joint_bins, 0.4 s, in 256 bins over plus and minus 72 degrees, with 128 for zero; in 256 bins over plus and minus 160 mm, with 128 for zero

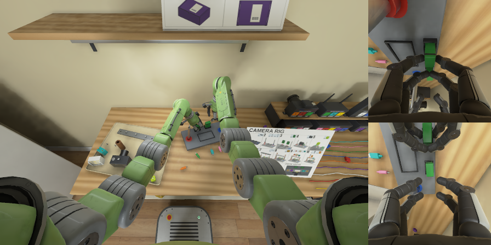R joints 0 48 6 50 133 130 117, 668 -193 967, -1 0 -100, 96 28 -1, 28, tips 18 -22 147, 18 22 146, -18 22 146, -18 -22 147. L joints -19 29 29 33 50 -87 -122, 639 -103 913, 15 -47 -87, 96 29 1, 18, tips 18 17 146, 18 -17 146, -18 -7 143, -18 7 143. Torso joints 785. Base. Head 0 52. Camera 111 -1 1625, 61 0 -79, 0 -100 0

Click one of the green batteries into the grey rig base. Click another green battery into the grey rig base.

127 128 124 127 133 119 134 58 128 128 128 128 128 128 128 128 128 128 128 128 129 128 129 128 128 127 128 51 128 132 128 128 124 128 128 124 129 128 131 129 128 128 128 128 128 128
